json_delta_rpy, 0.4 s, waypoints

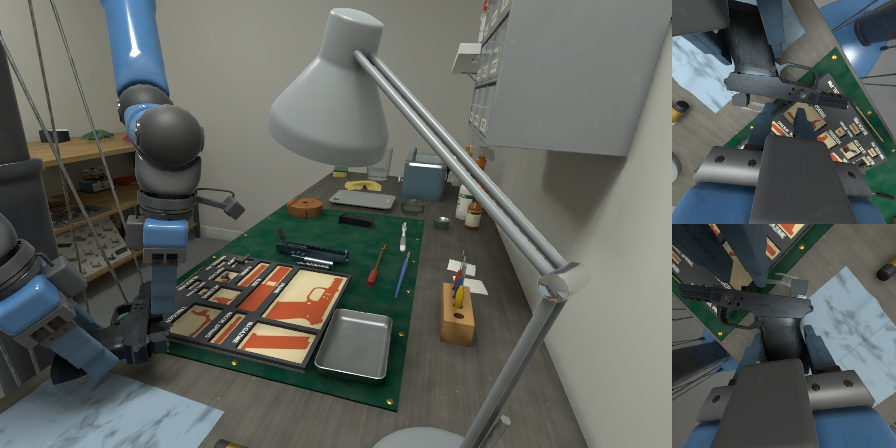R 400 -258 66, 26 38 -89, 82 -57 0, 55. L 426 -167 91, -10 -9 -99, -61 79 -1, 32. Base. Camera 765 -539 374, -23 91 -34, 96 26 5

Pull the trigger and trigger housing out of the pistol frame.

{"right": {"position": {"x": -0.3, "y": 0.3, "z": 0.4}, "rotation": {"roll": 0.5, "pitch": -0.2, "yaw": 0.1}, "grip": 0.48}, "left": {"position": {"x": -3.2, "y": -2.0, "z": -19.8}, "rotation": {"roll": 0.0, "pitch": 0.0, "yaw": 0.1}}, "base": {"forward": 0.1, "left": -0.5, "turn_left": 0.0}}
